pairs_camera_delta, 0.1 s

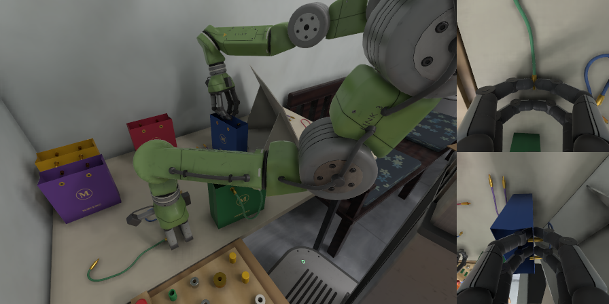R -1 -133 802, 22 90 37, 77 -39 51, 0, tips 18 -5 146, 18 6 146, -18 7 146, -18 -6 147. L -133 219 568, 2 81 59, -49 -51 71, 1, tips 19 10 131, 18 -7 131, -18 -4 129, -18 6 130. Base. Camera 509, -2 -81 -59

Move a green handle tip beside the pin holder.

R: position x=+0 y=+1 z=+0 rotation rx=+0.2 ry=-0.1 rz=+0.0 thumb thumb_x=+0 thumb_y=+18 thumb_z=-11 index index_x=+1 index_y=-28 index_z=-17 middle middle_x=+1 middle_y=-18 middle_z=-8 ring ring_x=+1 ring_y=+17 ring_z=-8 | L: position x=+0 y=+0 z=+0 rotation rx=+0.0 ry=+0.0 rz=+0.0 grip=-1 thumb thumb_x=+0 thumb_y=+1 thumb_z=+0 index index_x=+0 index_y=+0 index_z=+1 middle middle_x=+0 middle_y=+0 middle_z=+1 ring ring_x=+0 ring_y=+0 ring_z=+1 | base forward=+0 left=+0 turn_left=+0.0
